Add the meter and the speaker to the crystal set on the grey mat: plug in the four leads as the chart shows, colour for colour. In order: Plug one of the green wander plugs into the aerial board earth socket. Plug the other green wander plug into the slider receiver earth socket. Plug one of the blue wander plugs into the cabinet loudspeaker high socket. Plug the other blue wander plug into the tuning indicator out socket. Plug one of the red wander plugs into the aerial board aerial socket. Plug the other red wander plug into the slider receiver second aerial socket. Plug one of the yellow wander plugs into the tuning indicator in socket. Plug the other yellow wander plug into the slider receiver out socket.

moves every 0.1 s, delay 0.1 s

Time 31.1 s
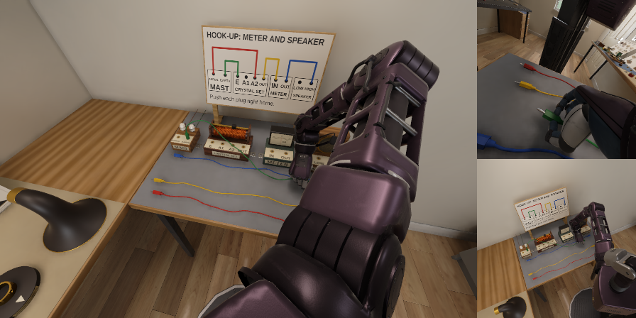C549 R551631339525597493455505411004t515526591i517546591m505538553r492536547l482535543e559535328 E454549

R496485501504502504500
R491471503509505509500
R487460504514508513500
R485458504516509515500
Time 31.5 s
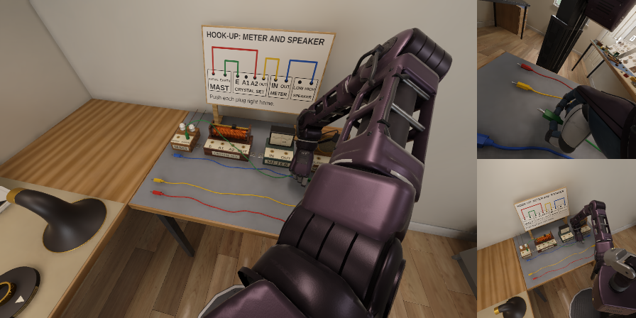C549 R549626340520598498452507412004t515526591i517546591m505538553r492536547l482535543e559528325 E454549

R482459506517509517500t501507497i500494497
R479462508517509517500t501506497i500495497
R476467509517509517500
R473469510517510517500t501507496i501494497
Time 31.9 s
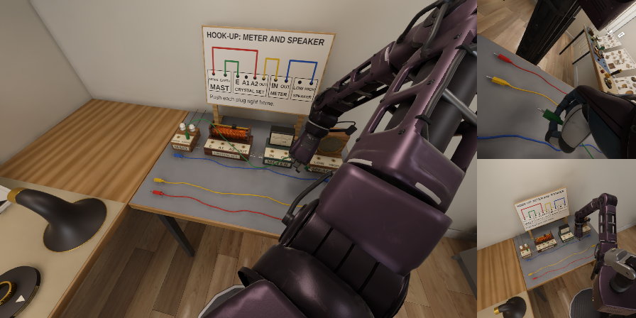C549 R541610344499598520439515422004t515526591i516546591m505538553r492536547l482535543e564513314 E454549

R470472511516509517500t501509496i502493497
R468474513516509517500t500507496i501494497
R465477515517510517500t501508496i501493496
R462480515517510517500t501510495i500491495
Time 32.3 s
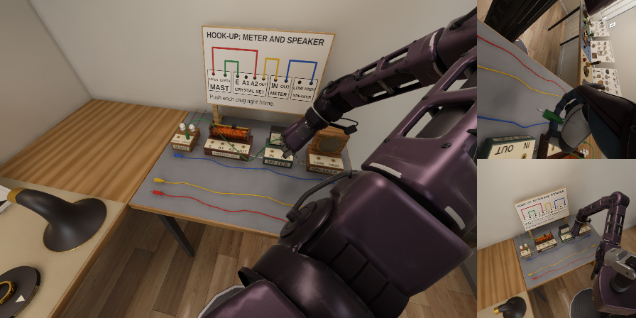C549 R529598349481588543426516435003t515526590i517546591m506538553r492536547l482535543e571510303 E454549

R459482516517511517500t502511495i502490495
R455485517517511517500t501512494i502489494
R453488519517512516500t501513493
R450491521517513515500
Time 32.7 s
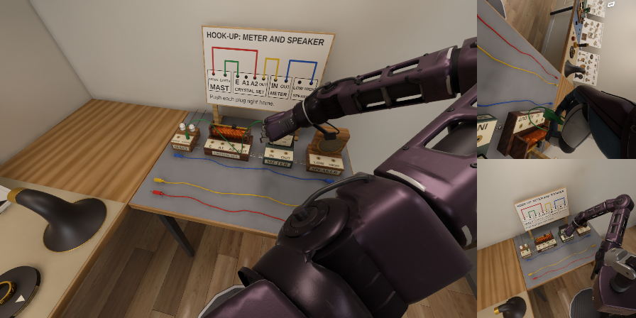C549 R514590357471570565414511450003t515526590i516546591m506538552r492536547l482535543e579517299 E454549

R447495522516515514500
R445500522516516512500
R443506523515518510500
R442512523515520508500
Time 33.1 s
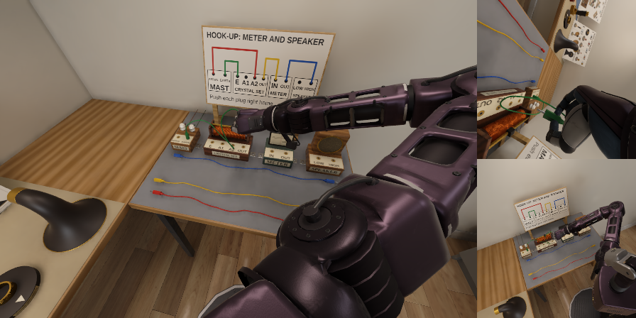C549 R494587366475548584405502470002t514527590i516546591m506538552r492536547l482535543e580536309 E454549

R445522522513521505500
R450530520511521502500
R460537519508519499500
R472537519506515498500
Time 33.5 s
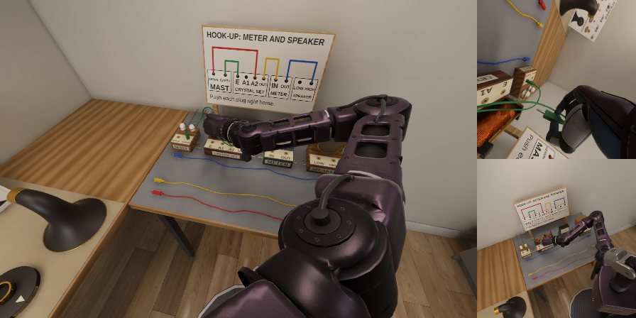C549 R472596377501530595400498501002t514527590i516546591m506538552r492536547l482535543e556563331 E454549

R486531521503509498500
R495523523502504499500
R500515519
R501509512
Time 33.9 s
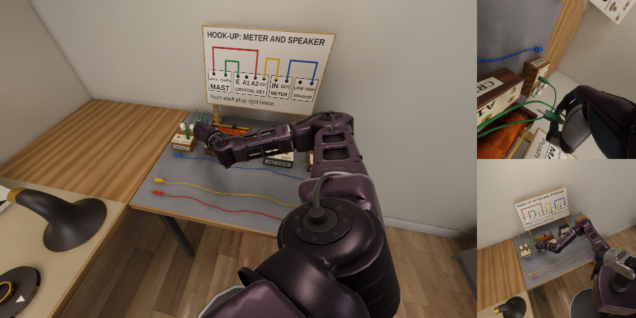C549 R467607385512526596401500512002t514527590i516546591m506538552r492536547l482535543e548570333 E454549

R500503505t503510495i502491495
Rt503506497i501494497
Rt502505498i501496498
hold
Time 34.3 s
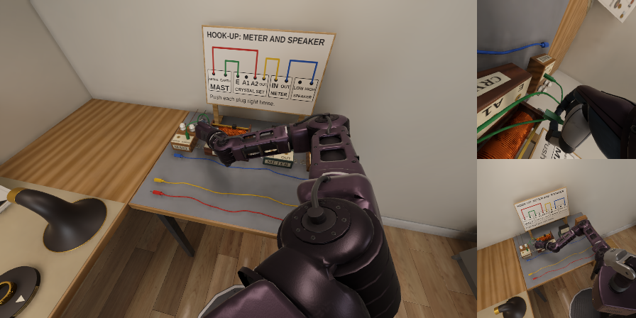C549 R467609388512526596401500513003t515526590i516546591m506538552r492536547l482535543e547571333 E454549

hold
R501506499500500499500
R502512499500501498500
R502516499
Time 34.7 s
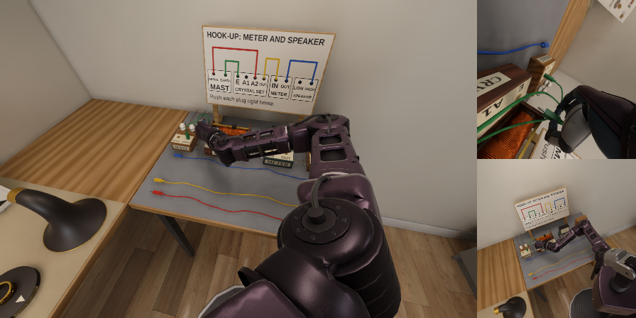C549 R468610388512526596401500512003t516526590i516546591m506538552r492536547l482535543e547572333 E454549

R501515499500500499500
R500513499
R500510498
R500508499
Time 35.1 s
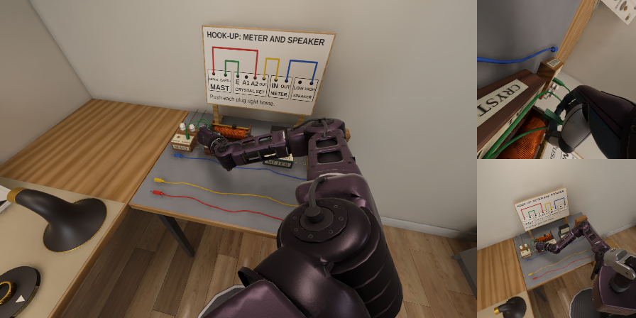C549 R468616388513526596401502513003t516526590i516546591m506538552r492536547l482535543e545574332 E454549

R500506499
R500504499
R500502499
hold
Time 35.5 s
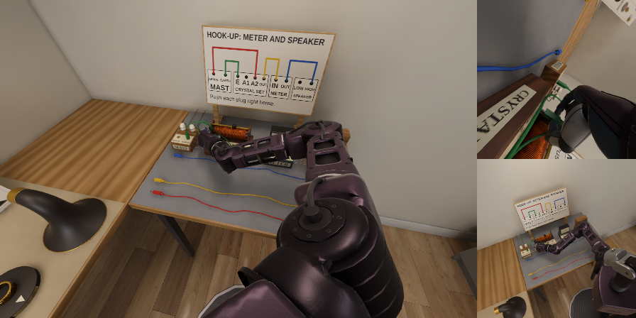C549 R468618388513526596401502513003t516526590i516546591m506538552r492536547l482535543e545576332 E454549

hold
Rt500508496i501492496
R501501500500500501500t501513493i503488492m500499501
R501502500500500502500t502517490i504484489
R501503499t502519489i504483488
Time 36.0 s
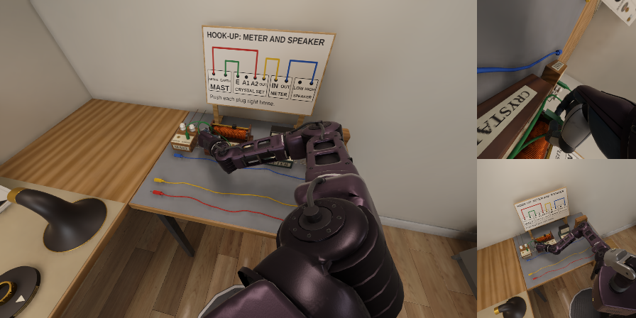C549 R469619388513526596401501513002t515527590i516546591m506538553r492536547l482535543e545576332 E454549

R500505499501500501500t502520488i504482486
R500506499501500501500m500501499
R500506500500500501500t503519489
R501505499500500501500i504481486
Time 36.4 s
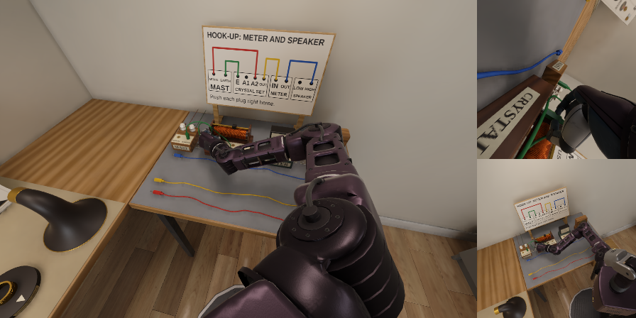C549 R469620388512525596401499513001t514528589i516546591m506537553r492536547l482535543e545577332 E454549

R501506499500500501500
R500508499500500501500
R500509499
R501510499500500501500
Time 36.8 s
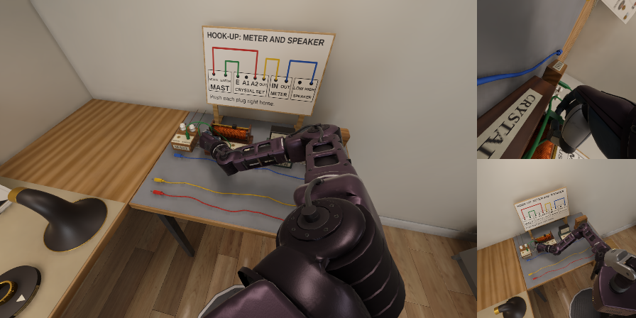C549 R469621389512525596401497513001t513528589i516546591m506538552r492536547l482535543e545578332 E454549

R501510500
R501510500
R501507499499500500500
R501507499
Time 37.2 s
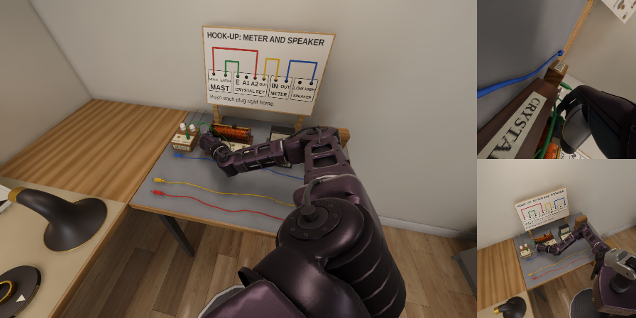C549 R469622389512525596401495513001t512529589i516546591m506538552r492536547l482535543e544579332 E454549

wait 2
R501505499t503509496i502489494
R501503499t501500500i500499500
R501501498t500498500i500502500
R500500497t500496500i500503500
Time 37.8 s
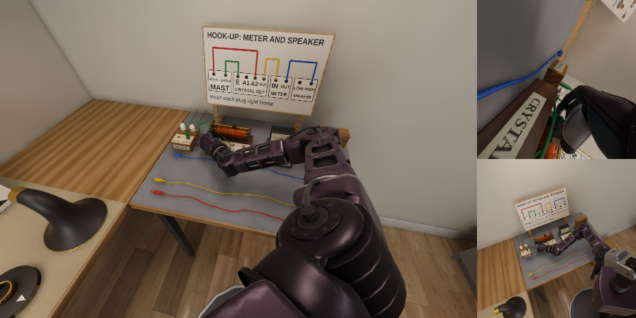C549 R469623388512526596401495513003t512528589i515548592m506538552r492536547l482535543e545579332 E454549

Rt500491501i499509499m500499502r500500501l500500501
Rt501493501i498509499m500499506r500499504l501497503
Rt502497501i499507499m500498506r500499503l500499503
Ri500502500m500499506r500499505l501498503
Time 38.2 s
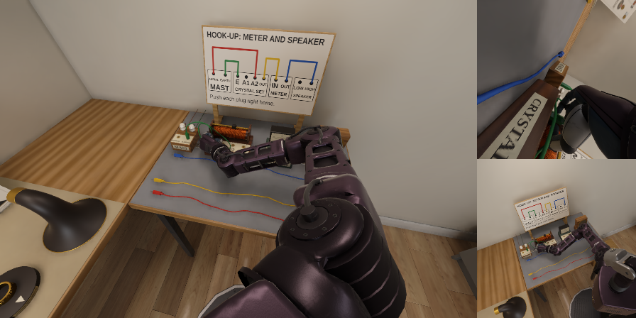C549 R469623388512526596401495513015t512520590i514558591m506537556r492535549l482533545e545579331 E454549

Rm500500504r500500503l500500504
R499497496i500499500r500500503
R498493491501500500500i500499500m500500502
R497490484r500500501l500500501e502493502
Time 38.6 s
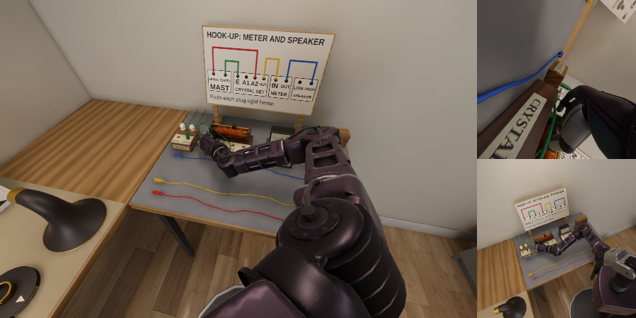C549 R469622387512526596401495513014t514521590i514558591m506536561r492535553l482533548e545579331 E454549

R496488477500500501500r500500501e503494501
R498482472499500501500
R503474472497500500500r500499501l501500501
R512462477495500501500
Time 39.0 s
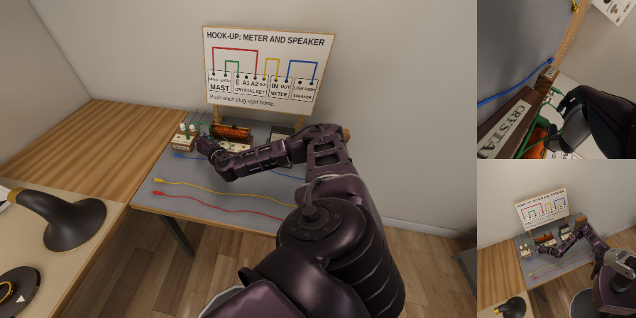C549 R468618379511526596401495513013t514521590i514558591m506536562r492535554l482533549e546577331 E454549

R522452484491500501500
R533448488488500501500
R543449489486501501500
R551455489485501501500
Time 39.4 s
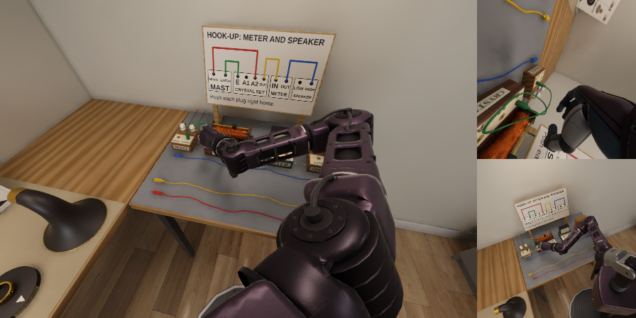C549 R476601372511537592401495514013t514521590i514558591m506536562r492534555l482533550e558564329 E454549

R556464488485501502500
R561472487484501502500e550447443
R565480486484501502500
R566487487484500502500
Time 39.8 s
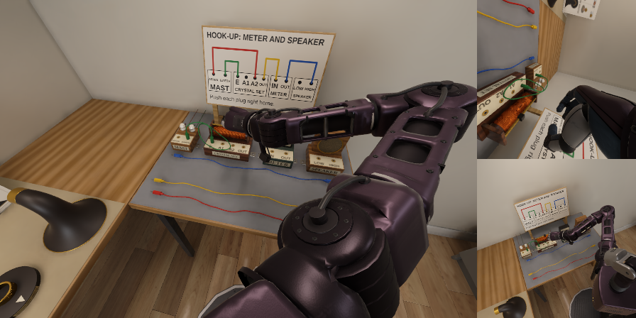C549 R498587367511555583401497516013t514521590i514558591m506536562r492534555l482533550e578542313 E454549

R566494487484500502500
R566500487485501502500
R566506487485502502500
R565512488485501502500
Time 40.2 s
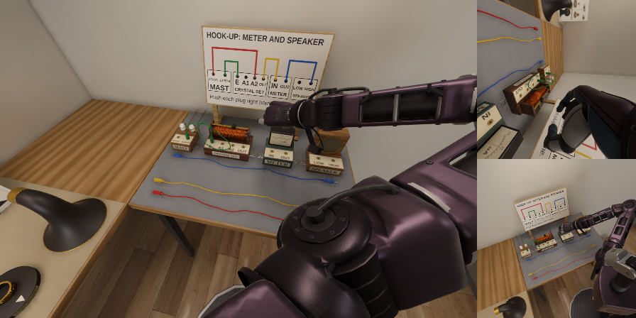C549 R524585361510572569401497516013t514521590i514558591m506536562r492534555l482533550e585521289 E454549

R564518489484501502500
R561525490485501502500
R558532490485501501500
R553540490485501501500
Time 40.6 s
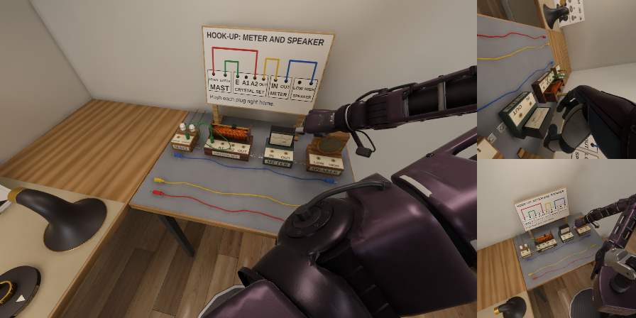C549 R549592356508584553402497518013t514521590i514558591m506536562r492534555l482533550e579507285 E454549

R547546491485501501500
R538551493487501501500
R530553495488501501500
R521546496491501500500
